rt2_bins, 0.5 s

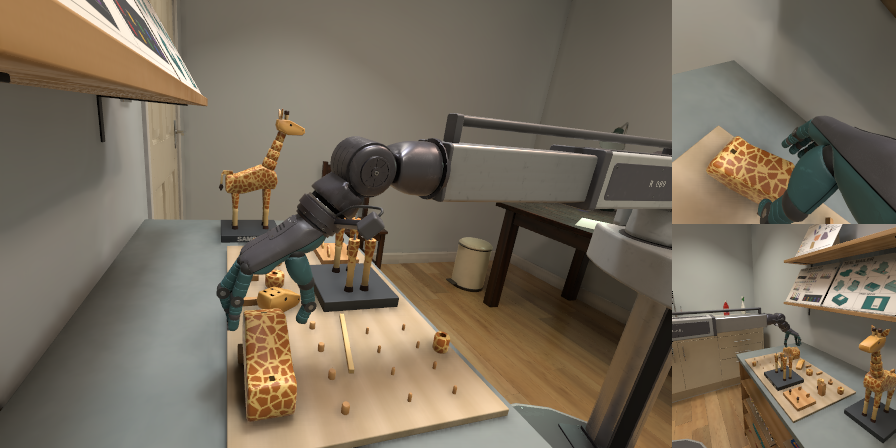R 823 359 104, 0 0 -100, 94 34 0, 73, tips 15 3 122, 21 92 122, 4 92 123, -12 92 119, -28 93 103. Camera 732 745 354, 4 -96 -28, -99 -7 10

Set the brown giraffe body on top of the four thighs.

0 128 130 113 129 128 130 54 128 128 128 128 128 128 128 128 128 128 128 128 128 128 128
